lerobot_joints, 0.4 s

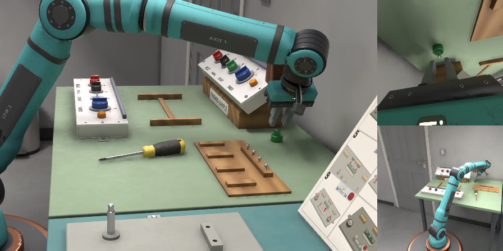R joints 5 26 74 28 93 -116, 870 40 56, -18 49 -85, -94 -34 0, 23. Base. Camera 774 -1249 448, -10 95 -31, 99 11 4
{"j1.pos": 4.6, "j2.pos": 25.9, "j3.pos": 74.3, "j4.pos": 28.3, "j5.pos": 93.3, "j6.pos": -116.3, "grip.pos": 21, "forward.pos": 0.0, "left.pos": 0.0, "turn_left.pos": 0.0}

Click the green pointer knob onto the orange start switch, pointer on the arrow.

{"j1.pos": 4.7, "j2.pos": 26.1, "j3.pos": 76.4, "j4.pos": 28.4, "j5.pos": 91.2, "j6.pos": -117.0, "grip.pos": 21, "forward.pos": 0.1, "left.pos": 0.1, "turn_left.pos": 0.0}
